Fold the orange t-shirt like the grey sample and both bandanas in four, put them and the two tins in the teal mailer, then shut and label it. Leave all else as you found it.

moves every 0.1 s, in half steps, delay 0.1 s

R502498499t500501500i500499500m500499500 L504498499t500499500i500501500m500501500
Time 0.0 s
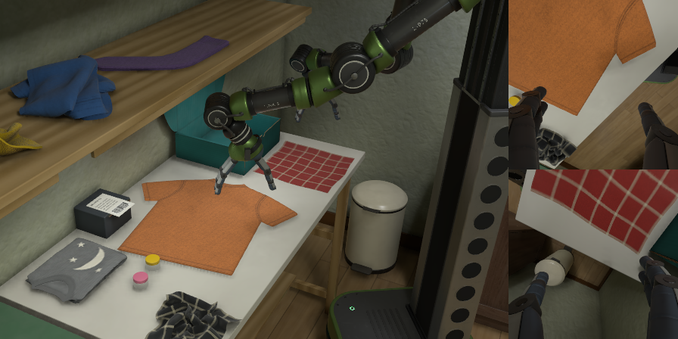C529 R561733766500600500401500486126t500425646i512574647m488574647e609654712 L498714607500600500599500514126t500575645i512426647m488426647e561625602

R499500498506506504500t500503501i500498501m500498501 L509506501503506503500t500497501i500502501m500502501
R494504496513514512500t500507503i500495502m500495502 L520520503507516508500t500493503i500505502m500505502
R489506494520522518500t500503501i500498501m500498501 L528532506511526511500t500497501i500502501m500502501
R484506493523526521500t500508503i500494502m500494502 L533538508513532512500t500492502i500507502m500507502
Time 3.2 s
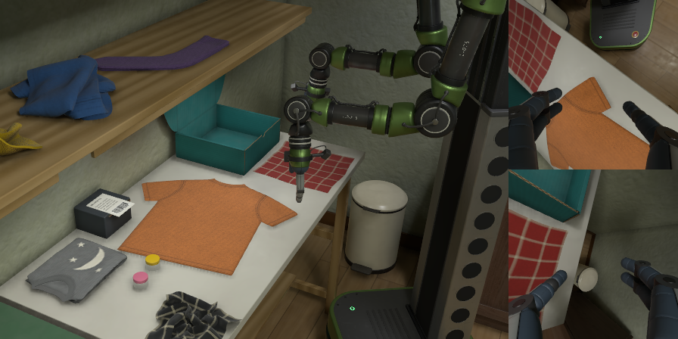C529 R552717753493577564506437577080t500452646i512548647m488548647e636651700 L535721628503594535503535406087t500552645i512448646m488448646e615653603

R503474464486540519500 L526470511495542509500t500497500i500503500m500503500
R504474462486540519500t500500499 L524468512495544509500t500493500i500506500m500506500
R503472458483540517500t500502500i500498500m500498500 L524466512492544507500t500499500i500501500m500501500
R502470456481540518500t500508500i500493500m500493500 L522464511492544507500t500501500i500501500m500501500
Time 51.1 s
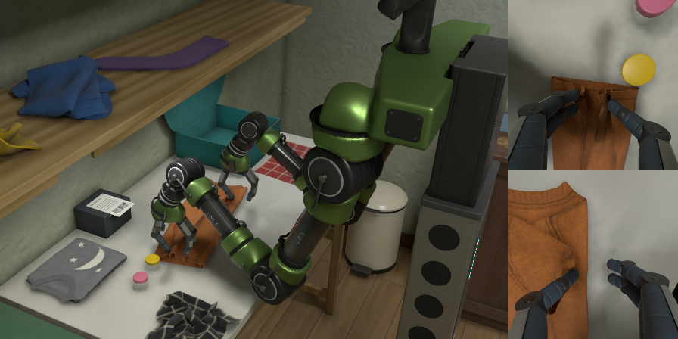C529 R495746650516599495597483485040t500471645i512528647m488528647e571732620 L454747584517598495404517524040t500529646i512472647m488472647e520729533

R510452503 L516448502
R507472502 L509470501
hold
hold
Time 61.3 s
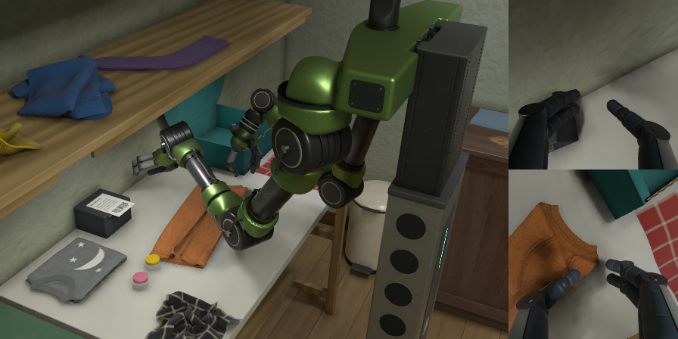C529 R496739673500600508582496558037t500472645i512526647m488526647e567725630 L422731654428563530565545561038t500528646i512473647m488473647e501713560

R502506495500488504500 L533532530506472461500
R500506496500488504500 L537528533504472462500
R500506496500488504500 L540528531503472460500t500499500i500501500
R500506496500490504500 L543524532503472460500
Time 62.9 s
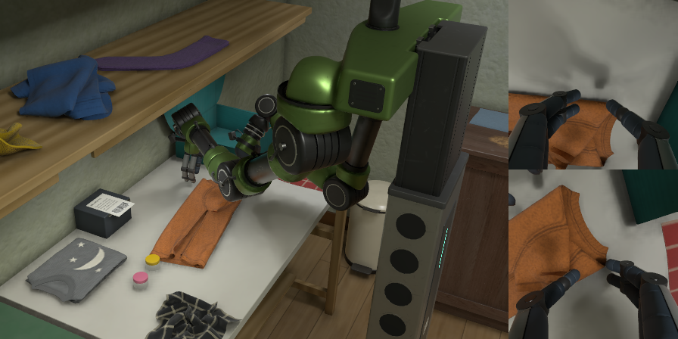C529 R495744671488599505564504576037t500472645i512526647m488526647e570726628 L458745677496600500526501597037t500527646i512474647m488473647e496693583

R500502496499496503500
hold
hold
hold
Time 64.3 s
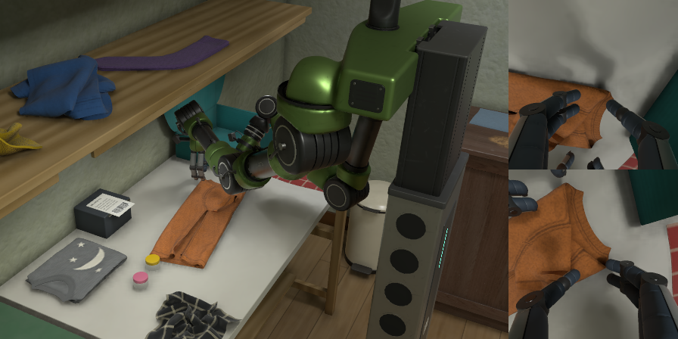C529 R495745670486599504562506578037t500472645i512526647m488526647e571726628 L462745679505600498519501598037t500527646i512474647m488473647e497690586

R496536491 L504536494
R497530493 L504528494
R500520496 L502518495
R501512497 L501512497
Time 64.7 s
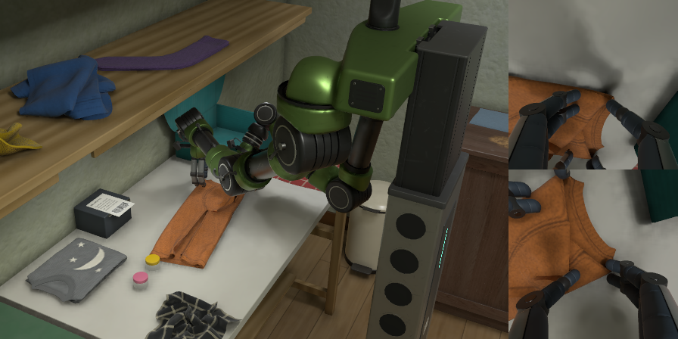C529 R494750669487599504562506578037t500472645i512526647m488526647e572727626 L463750679505600498519501598037t500527646i512474647m488473647e497691585

R501510497 L501508497
R501508497 L501508497
R501508497 L501508497
hold
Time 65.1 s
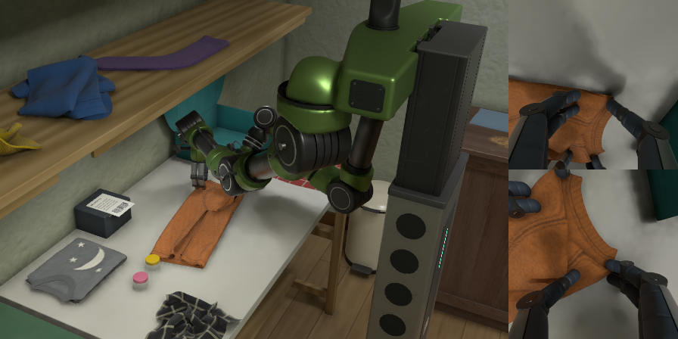C529 R494753669486599504562506578037t500472645i512526647m488526647e573727625 L463753679505600498519501598037t500527646i512474647m488473647e497691585

R499504498
hold
hold
Rt500503500i500497500m500497500 Lt500499500m500501500
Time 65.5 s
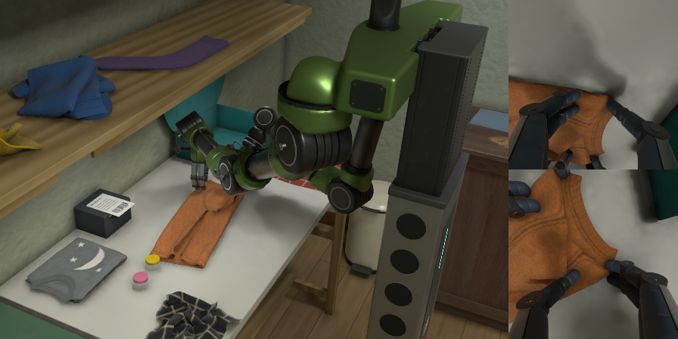C529 R494753669487599504562505578037t500472645i512526647m488526646e573727625 L463753678505600498519501598037t500527646i512474647m488473647e497691586

Rt500508498i500494499m500495499 Lt500493498i500505499m500506498
Rt500516495i500488497m500488497 Lt500487496i500510497m500511497
Rt500520492i500484495m500484496 Lt500484495i500513497m500513497
R501500497t500513496i500489497m500489498 Lt500489497
Rt500503500i500496500m500496500 Lt500497500i500504500m500504500
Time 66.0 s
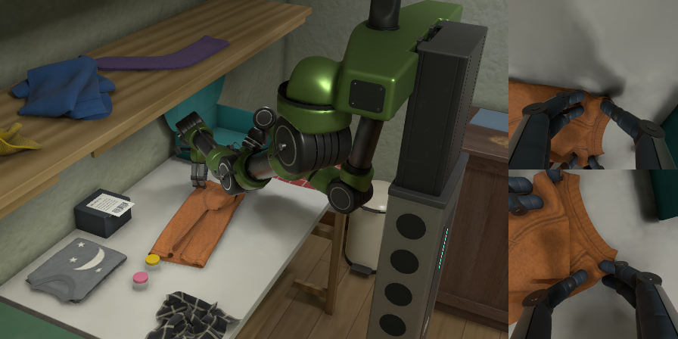C529 R494754669487599504562505578018t500483642i512518645m488519644e573727625 L463753679505600498519501598021t500518643i512480645m488480645e497691586

Rt500497502i500501501
Rt500493504i500505502m500504502 Lt500503502i500500501m500500501
Rt500489505i500508503m500507503 Lt500503502i500499501m500499501
Rt500489504i500509503m500508503 Lt500503502i500499501m500498501
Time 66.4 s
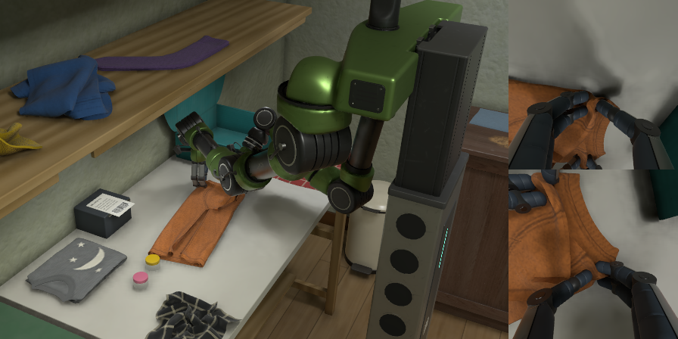C529 R494754669487599504562506578007t500489641i512512644m488513644e573727625 L463753678505600498519501598011t500513643i512485645m488485645e497691585

Rt500491503m500507502
Rt500493502m500506502 Lt500502501i500499501m500498501
Rt500501500i500498500m500500501
Rt500507498i500494499m500496500 Lt500502501i500498501m500498501
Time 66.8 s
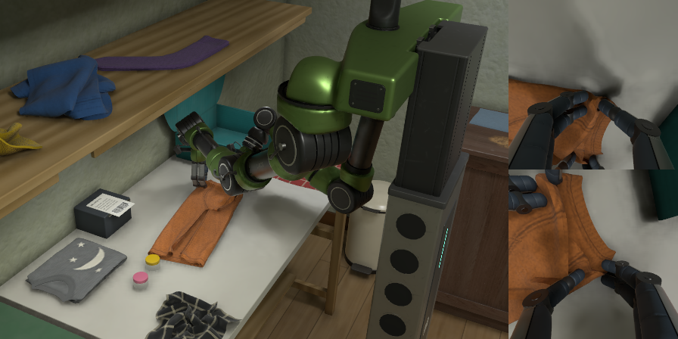C529 R494753669486599504562506578024t500479646i512520647m488518646e573727625 L463753679505600498519501598014t500516644i512484645m488485645e497691586

Rt500511496i500491497m500493498 Lt500503501i500497501m500497501
Rt500510497m500493498
Rt500512496i500491497m500491497 Lt500498500i500500501m500500501
Rt500508497 Lt500493497i500504499m500504499
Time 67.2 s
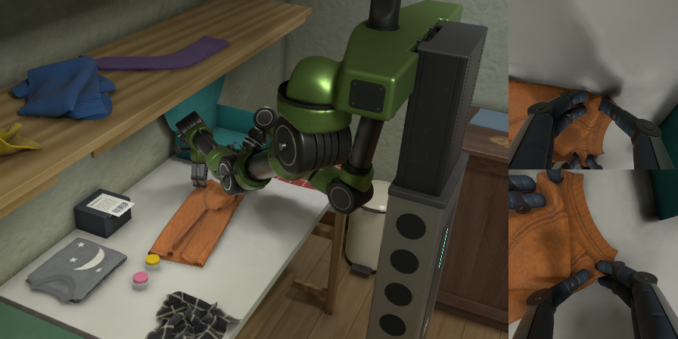C529 R494754669487599504562506578008t500488643i512513644m488513645e573727625 L463753679505600498519501598018t500518645i512483646m488484646e497691586

Rt500501500i500498500m500498500 Lt500488496i500508498m500508498
Rt500494503i500503502m500503502 Lt500489495i500508497m500508497
Rt500495503i500503502 Lt500487494i500511496m500511496
Rt500497502m500502501 L501500497t500489495i500510496m500510496
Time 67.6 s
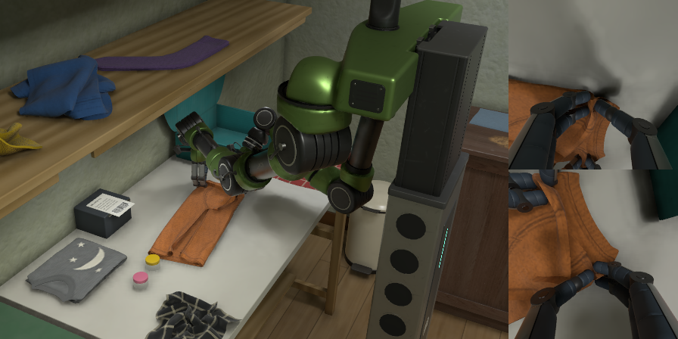C529 R494754669487599504562506578001t500491642i512509644m488509644e573727625 L463753678505600498519501598003t500509642i512488645m488489644e497691585

Rt500502500i500498500m500498500 Lt500488495i500511496m500510496
Rt500506498i500495499m500495499 Lt500488495i500511496m500510496
Lt500488494i500512496m500511496
Rt500505499i500496499m500496499 Lt500488494
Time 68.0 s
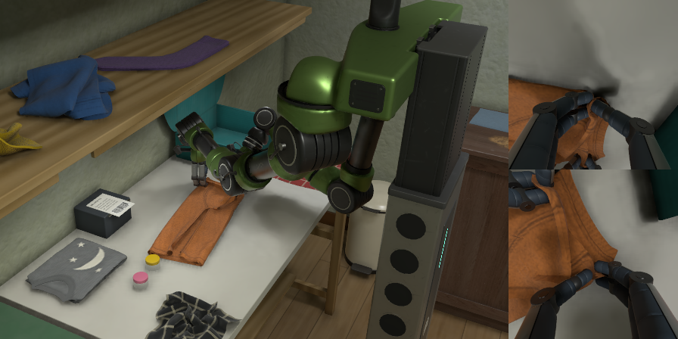C529 R494754669486599504562506578003t500490643i512510645m488510645e573727625 L463754678505600498519501598000t500505641i512491644m488491644e497691585

Rt500504499i500497499m500496499 Lm500512495
Ri500497499 Lt500487494i500513495
Rt500504499i500496499m500496499 Lm500512495
Lt500487493
Rt500505498m500495498 Lt500486493m500513495
Ri500495498
hold
Li500514494m500513494
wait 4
R499500498
hold
hold
R500484496502500499500 L500484496502500499500
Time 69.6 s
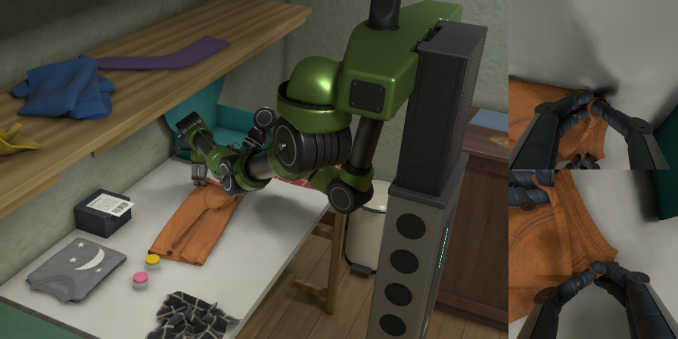C529 R494754669486599504562506578000t500494643i512507645m488507645e573727625 L463753678505600498519501598000t500505642i512491645m488492645e497691585

R500468494504500499500 L499468492504500499500
R497454488506500498500 L497456488506500498500
R495450483506500498500 L497450482506500498500
R495450476506500498500 L497450475506500498500
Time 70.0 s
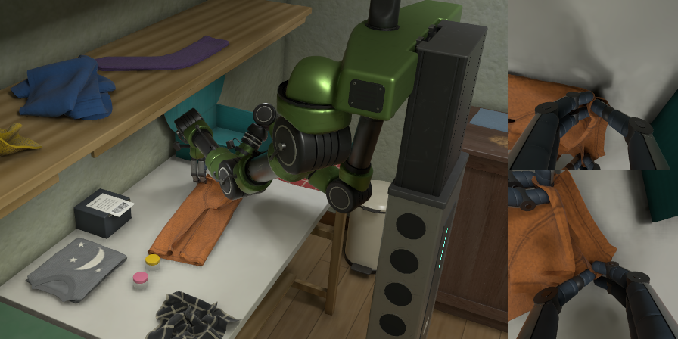C529 R494749668487599506563504578000t500494643i512507645m488507645e572727626 L463749678505600500519499598000t500505642i512491645m488492645e497693584

R495452472 L493450472506500498500
R494454468506500498500 L491452467506500498500
R492454462 L490454463506500498500
R489456457506500500500 L489456457
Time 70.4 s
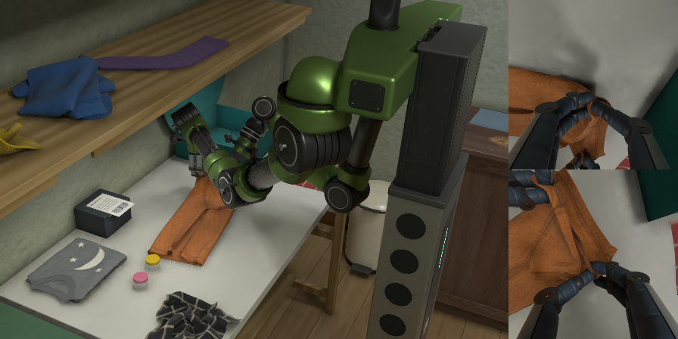C529 R493742665488599508563501578000t500494643i512507645m488507645e571726626 L462742674506600503519496598000t500505642i512492645m488492645e497697580

R487458451 L489460451504500499500
R486460448506500500500 L488462447506500498500
R486462443 L486464443m500513494
R485466439506500498500 L485466439506500498500
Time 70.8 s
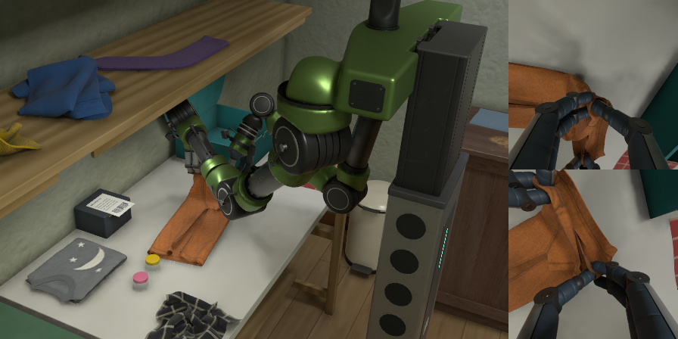C529 R491735658489599511563498578000t500494643i512507645m488507645e570726625 L460735667507600506519493598000t500505642i512492645m488492645e497701575

R483470436 L483468436
R482472434504500499500 L484472433506500498500
R483474429504500499500 L483474429
R482478428506500498500 L482478428506500498500
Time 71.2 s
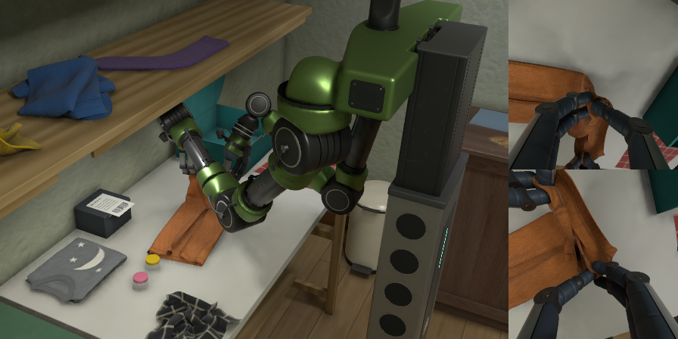C529 R488730646490598514563495578000t500494643i512507645m488507645e568726624 L457729656508599510519489598000t500505642i512492645m488492645e497706568

R483482429 L483482429
R488488449 L486488449
hold
hold
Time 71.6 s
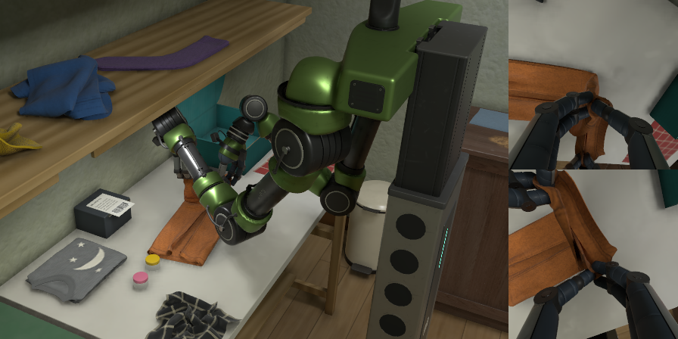C529 R486727636491598517562493578000t500494643i512507645m488507645e566726622 L454727645509599512519487597000t500505642i512492645m488492645e497710562

L501498497
hold
hold
R501498497502500499500
R498498490 L498498490502500499500
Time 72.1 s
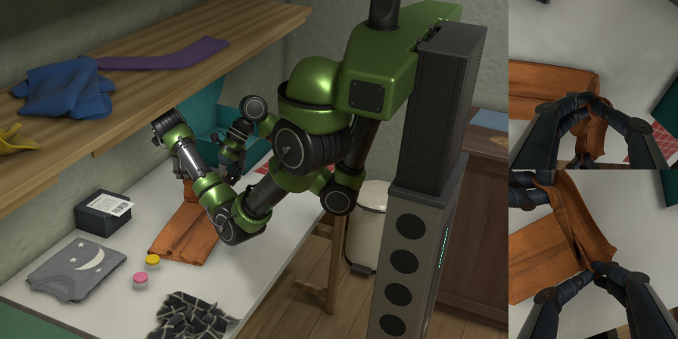C529 R485727636491598516562493578000t500494643i512507645m488507645e566726622 L454727645509599512519487597000t500505642i512492645m488492645e496710561

R491496467504500500500 L491496467
R484494444504500500500 L486494443504500499500
R482494428506500500500 L483494429506500498500
R481496424 L481496424506500498500
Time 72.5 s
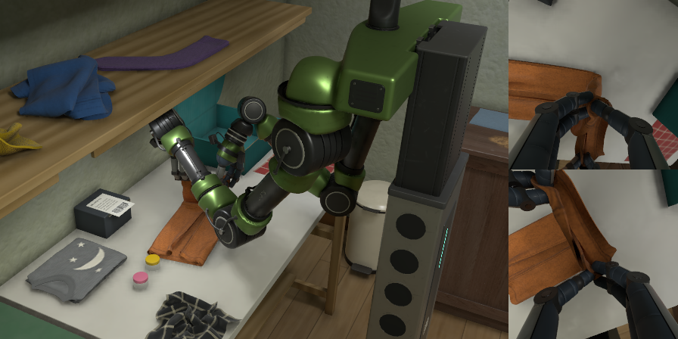C529 R484727632491598518563492578000t500494643i512507645m488507645e565726621 L453726641509599512519486597000t500505642i512492645m488492645e496711559

R481500424504500499500 L481500424506500498500t500485492
R481502424504500499500 L481504426
R481506426506500498500 L481508426506500498500
R482510428 L480510428
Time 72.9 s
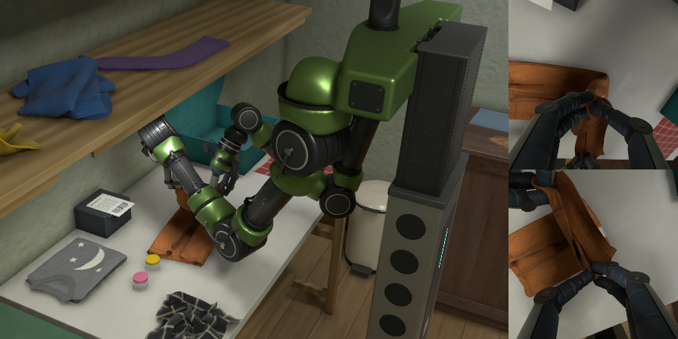C529 R481726621492597521562489577000t500494643i512507645m488507645e563726619 L450726630510598516518483597000t500505642i512492645m488492645e497715551

R483514429504500499500 L481512430506500498500
R482516434504500500500 L482516434
R484520438506500500500 L484520438506500498500
R485522441 L485522441
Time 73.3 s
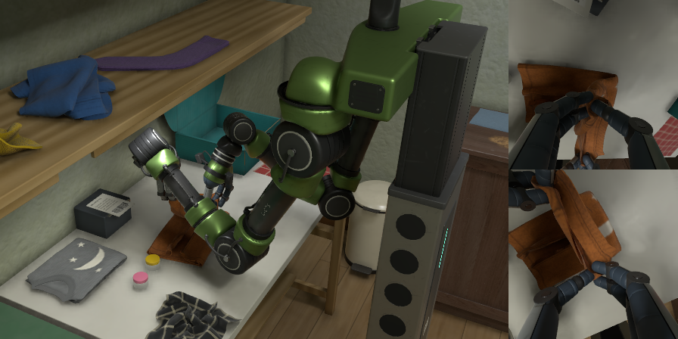C529 R478729608493597524562486577000t500494643i512507645m488507645e561725615 L447728617511598519518479596000t500505642i512492645m488492645e498718544

R487524445504500499500 L487524445504500500500
R488526449504500499500 L488526449504500500500
R488530453506500498500 L490530452506500498500
R489532457 L489532457
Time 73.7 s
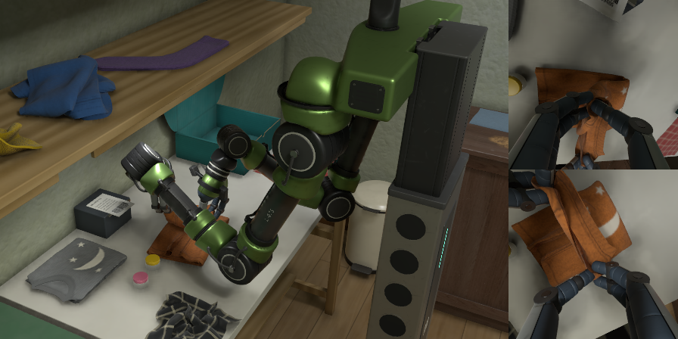C529 R475733599494596527562483576000t500494643i512507645m488507645e559725613 L444732608512597522518476595000t500505642i512492645m488492645e501720538

R492534462504500500500 L490534463504500499500
R494534468504500500500 L492536469504500499500
R494536474504498500500 L494538474506500500500
R496538480506500498500 L496538480
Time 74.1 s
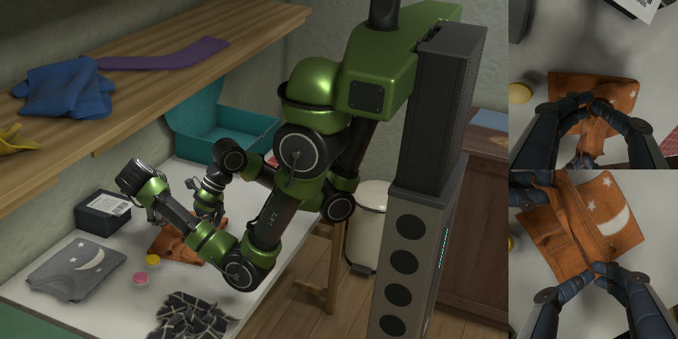C529 R474738592494595530562480576000t500494643i512507645m488507645e559725611 L442738601513596524518474595000t500505642i512492645m488492645e503722534

R497538486 L498538484506500500500
R498534490504500499500 L500534489
R500522496
hold
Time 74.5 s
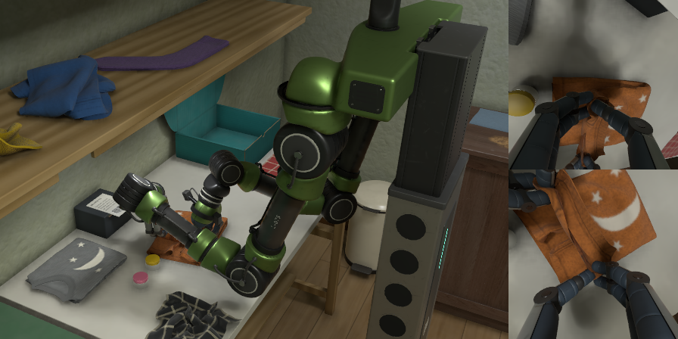C529 R473744589495595532562478575000t500494643i512507645m488507645e560725610 L442744599513595527518471594000t500505642i512492645m488492645e506723531

hold
L503500501
hold
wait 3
R503498501 L503498503
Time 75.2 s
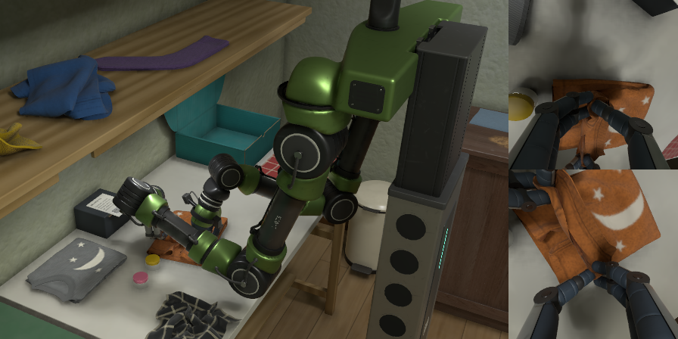C529 R473746589495594533562477575000t500494643i512507645m488507645e560725610 L442746598513595528518470594000t500505642i512492645m488492645e506723531

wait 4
Lt500486492
Rt500502499i500498499m500497499 Lt500491496i500510496m500509496
Rt500495502i500504501m500503501 Lt500503501i500499500m500499500
R503498501t500489503i500509502m500509502 Lt500511504i500493502m500492502
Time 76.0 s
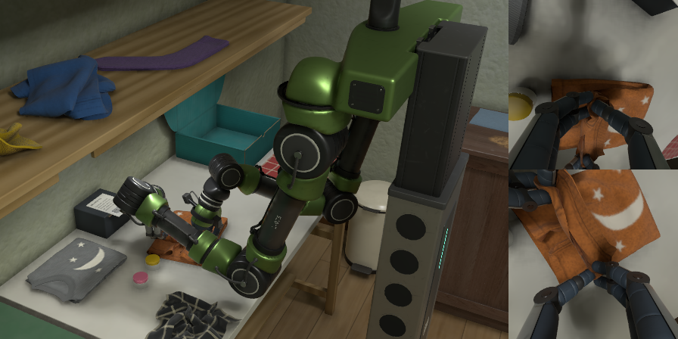C529 R473746589495594533562477575000t500494643i512507645m488507645e560725610 L442746599513595528518470594000t500505642i512492645m488492645e506723531

Rt500489503i500510502m500510502 Lt500513504i500492502m500491502
Rt500493501i500507501m500507501 Lt500512503i500492502
Rm500503500 Lt500505501i500497501
Ri500501500 Lt500501500i500499500m500499500
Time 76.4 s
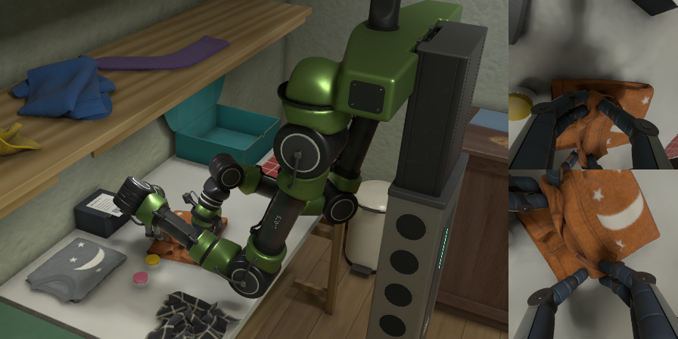C529 R473746589495594533562477575016t500483646i512516647m488516647e560725610 L442746599513595528518470594016t500517646i512484647m488485647e506723531

R502498499t500496500i500504500m500504500 Lt500503500i500496500m500496500
Rt500496500i500504500 Lm500496500
hold
hold
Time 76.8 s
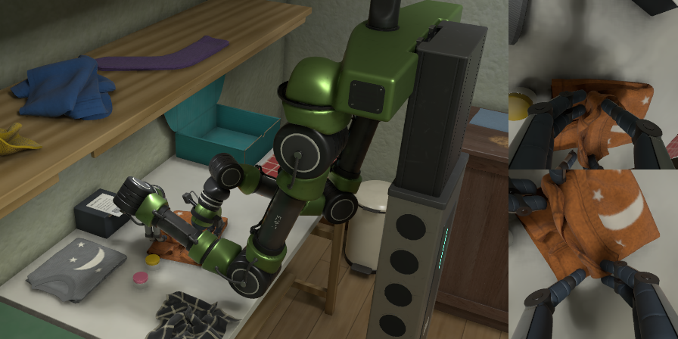C529 R473746589495594533562477575022t500480646i512519647m488519647e560725610 L442746599513595528518470594022t500521646i512481647m488481647e506723531

Rt500496500i500504500m500504500 L502496499t500503500i500497500m500497500
Rt500495500i500505500m500505500 Lt500504500i500496500m500495500
Rt500496500
R503498501
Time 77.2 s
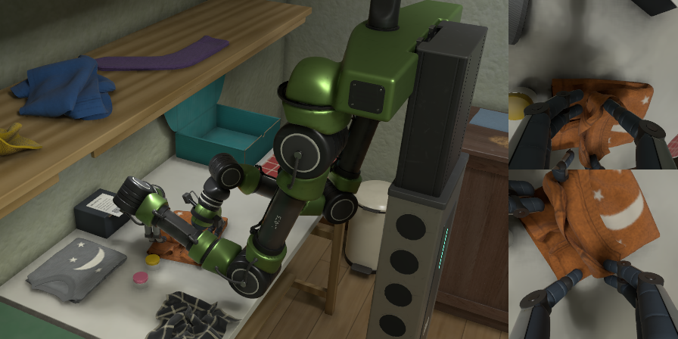C529 R473746589495594533562477575031t500475646i512523647m488523647e560725610 L442746598513595528518470594030t500524646i512477647m488477647e506723531

hold
hold
R502498499t500496500i500504500m500504500 Lt500503500i500497500m500497500
Lt500505500i500495500m500496500
hold
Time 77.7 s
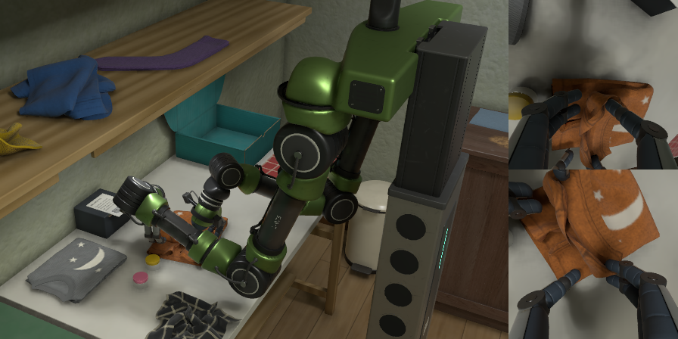C529 R473746589495594533562477575037t500472646i512526647m488527647e560725610 L442746598513595528518470594036t500527646i512474647m488474647e506723531

Ri500502500
hold
hold
R503498501
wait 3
R502490506491500504500t500497500i500503500m500503500 L504490505492500501500t500503499i500497499m500497499
R503482512482500509500t500496500i500504500m500504500 L507484508482498503500
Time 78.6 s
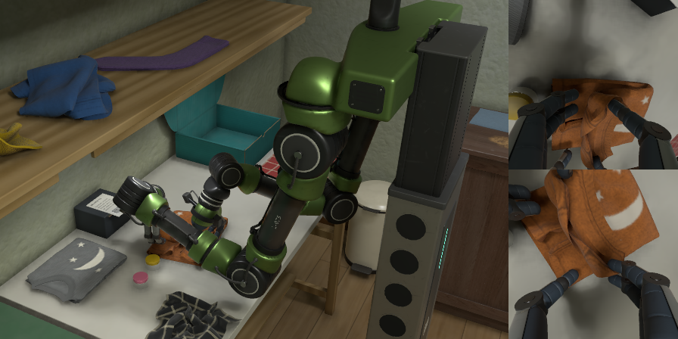C529 R473745589495594533562477575042t500470646i512529647m488529647e560725610 L442746598513595528518470594042t500530646i512471647m488471647e506723531

R502476516475502512500t500494500i500506500m500506500 L509478512474498506500t500505500i500495500m500494500
R504476520473502513500t500497500i500503500m500503500 L510478513472498507500i500496500m500496500
R501474519472502511500t500494500i500506500m500506500 L511476513471498507500t500506500i500494500m500494500
R501476519470500512500t500497500i500504500m500504500 L511478513471496507500t500504500i500496500m500496500
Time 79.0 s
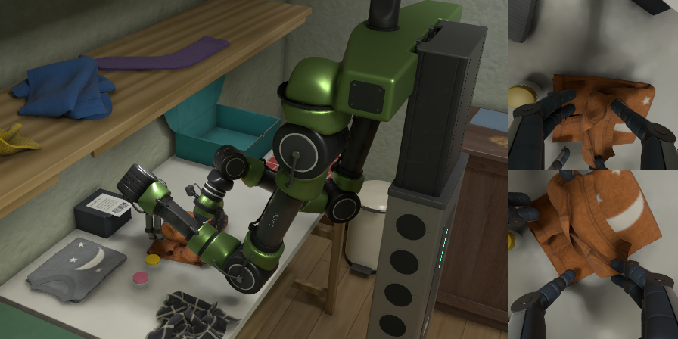C529 R473742591490597521563489577052t500465646i512533647m488534647e563726613 L442743600511598517517482597051t500535646i512467647m488466646e504722534

R502484521470500512500t500494500i500506500m500506500 L510484515471496507500t500506500i500494500m500494500
R504492526471500514500t500497500 L512494519472496507500t500504500i500496500
R507500529471502514500t500494500i500506500m500506500 L513500523472498507500t500505500i500494500m500494500
R507502529471502514500t500496500i500504500m500504500 L514502525471498507500i500496500m500496500
